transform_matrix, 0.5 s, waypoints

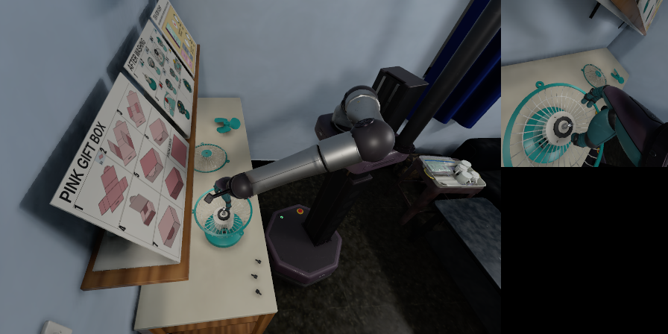R 576 30 206, 0 -1 -100, 13 -99 1, 63, tips 15 8 125, 24 86 126, 6 86 126, -10 40 66, -21 39 60. Base. Camera 730 540 957, -30 -62 -73, -93 37 8
matrix: 0.992 0.126 0.003 0.576 0.126 -0.992 -0.005 0.030 0.003 0.005 -1.000 0.206; gripper: 0.063; thumb: 0.015 0.008 0.125; index: 0.024 0.086 0.126; middle: 0.006 0.086 0.126; ring: -0.010 0.040 0.066; little: -0.021 0.039 0.060
base: 0.000 0.000 0.000

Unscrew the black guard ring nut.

matrix: 0.991 0.134 0.003 0.581 0.134 -0.991 -0.005 0.043 0.003 0.006 -1.000 0.200; thumb: 0.015 0.007 0.124; ring: -0.010 0.040 0.065
